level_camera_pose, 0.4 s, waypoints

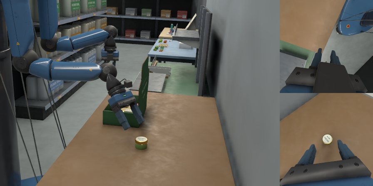R -3 488 1122, 49 77 -41, -65 0 -76, 72. L -148 453 1731, 0 100 -2, -100 0 -6, 31. Base. Camera 573, 1 31 95, 100 -4 0
R499622530549577459435500424072 L463613683500600498400500494031 B500500500

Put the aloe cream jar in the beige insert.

R508635522548577457433500425072
